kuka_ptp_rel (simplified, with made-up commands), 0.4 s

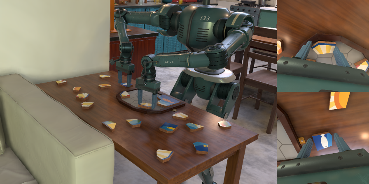R joints 82 81 -115 131 -115 66 59, 284 -319 23, 1 -1 -100, -5 -100 0, 66. L joints 78 13 -99 87 79 -78 84, 436 -5 37, 0 -1 -100, 13 -99 1, 67. Torso joints 322. Base. Camera 1445 884 605, -68 -64 -35, -70 72 5

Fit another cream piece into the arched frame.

R: PTP_REL {A1 -0.27, A2 -0.21, A3 -0.13, A4 -0.25, A5 -0.25, A6 -0.31, A7 0.10}
L: PTP_REL {A1 -0.98, A2 -0.23, A3 -0.39, A4 -1.21, A5 -0.71, A6 0.80, A7 -0.71}
L: GRIP(61.5)
